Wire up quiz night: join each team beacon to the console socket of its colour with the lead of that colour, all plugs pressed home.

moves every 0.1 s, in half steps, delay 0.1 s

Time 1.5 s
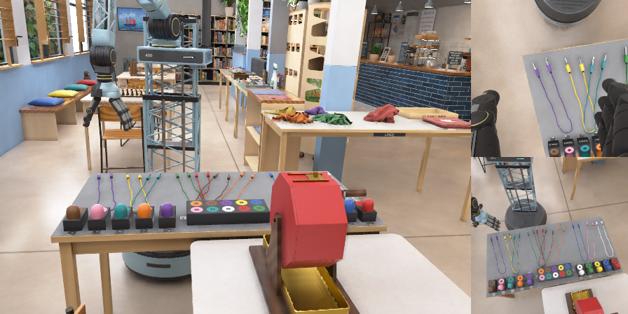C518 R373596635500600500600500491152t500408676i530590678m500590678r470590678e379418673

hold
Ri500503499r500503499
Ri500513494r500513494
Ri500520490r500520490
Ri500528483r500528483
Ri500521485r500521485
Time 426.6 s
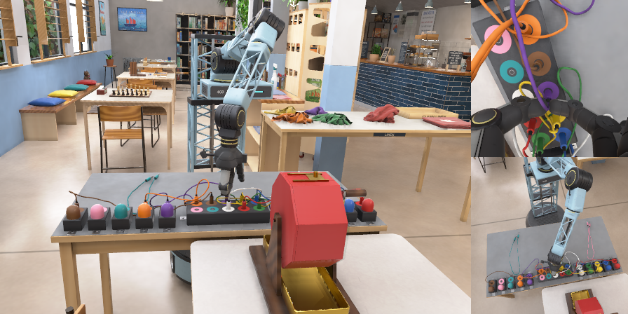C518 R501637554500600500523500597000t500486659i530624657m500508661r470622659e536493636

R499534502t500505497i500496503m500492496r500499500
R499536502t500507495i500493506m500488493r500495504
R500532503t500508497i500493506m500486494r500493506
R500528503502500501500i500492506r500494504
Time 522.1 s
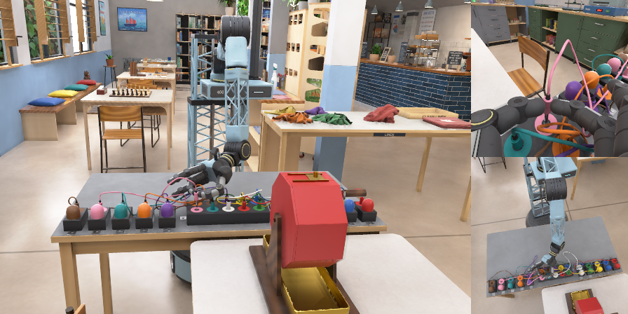C518 R474632538448534422417500555006t500482658i530597675m500511661r470597675e505500628

R503512503489500509500t500513492i500500501m500480487r500499500
R503514503492500506500t500514493i500497502m500479486r500496502
R503514503500500500500t500516491i500496501m500475483
R502514501508500497500t500518489i500498500m500472480r500498501
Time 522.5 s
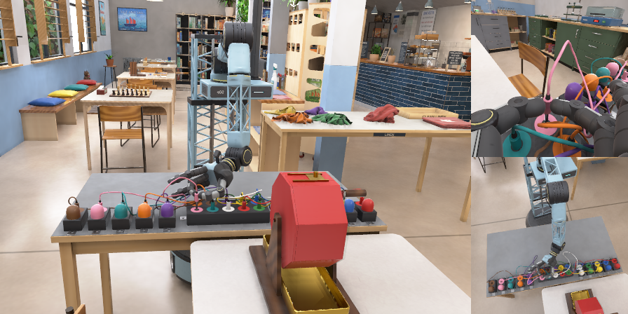C518 R475634539446527420417498555006t500482658i530598675m500511661r470597675e507505627

R500508500516500490500t500521486i500498500m500468476
R499506502523500485500t500523484m500466472
R499506502523500485500t500526481i500499501m500463468r500499500
R499508502519500490500
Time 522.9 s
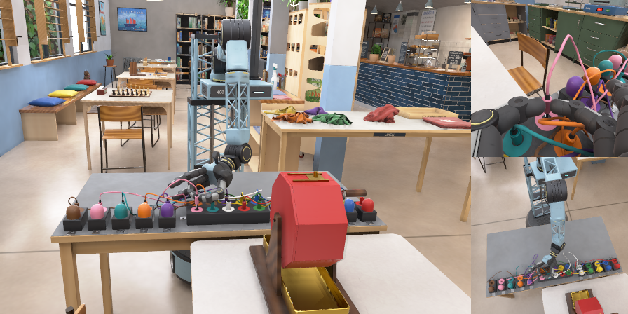C518 R475636539448538423417499555005t500482659i530595676m500510661r470595676e504500628

R500514503m500463469
R500520503t500527480
R500522503503500500500
hold
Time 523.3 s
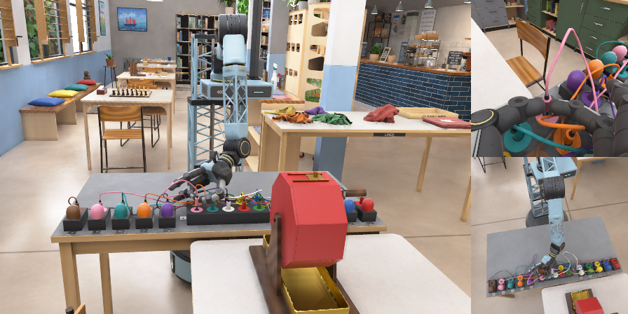C518 R475637539450546426417499555005t500482660i530595676m500510661r470594676e502497628

hold
hold
R498508499t500527481
R498506499t500523485i500505497m500469476r500506498
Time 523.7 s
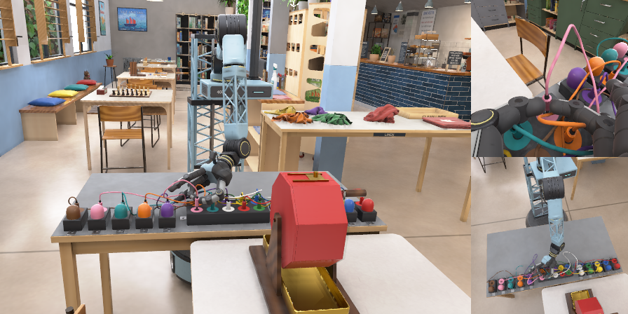C518 R475638539451547427417499556005t500482660i530595676m500510661r470594676e501497628

R498504499t500511493i500517491m500487490r500515492
R498502499503500503500t500500497i500524485m500505498r500522487
R497494495513504503500t500497498i500520487m500509499r500520486
R494484492526510504500i500515489m500509500r500515489
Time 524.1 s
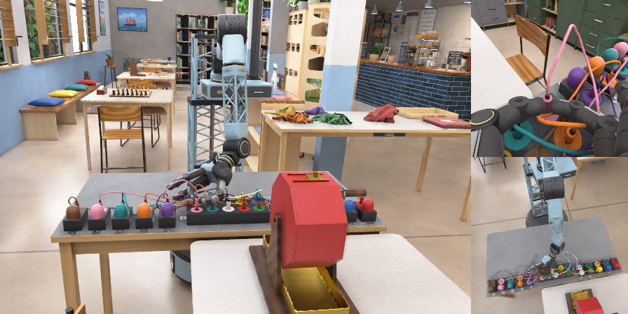C518 R475638539450549428417498556007t500483658i530614666m500512659r470612667e502496629

R495476490533514502500t500496500m500506501r500510492
R499474489534514500500t500498500m500502500e504468511
R504482493524510500500e495482506
Rt500501500i500502498m500499500
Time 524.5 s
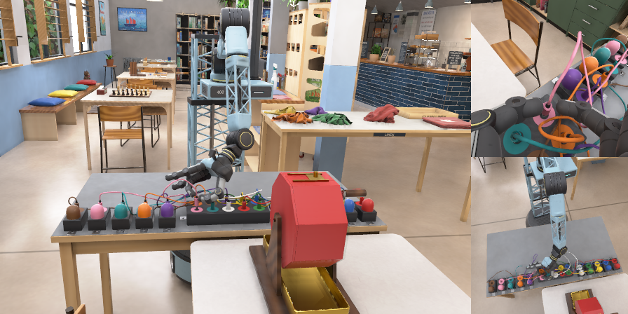C518 R474635538445561443422487561017t500479658i530623659m500519660r470624657e504491631

R500500500
hold
Ri500503497
hold
Rt500501500i500502498m500499500
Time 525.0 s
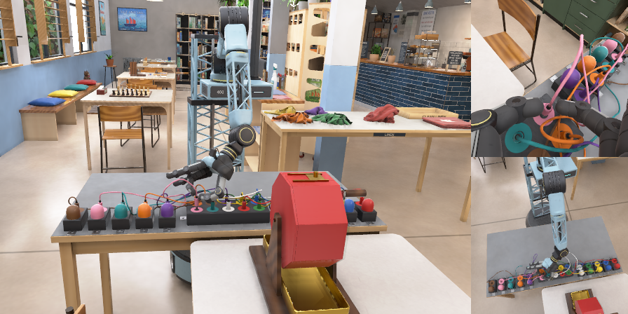C518 R474634537444564447423484562015t500480658i530622659m500518660r470625657e503490631

Rt500504500m500495500
R498500499
R498502499t500504500m500495500
Rt500504500m500495500
R499504502m500495500
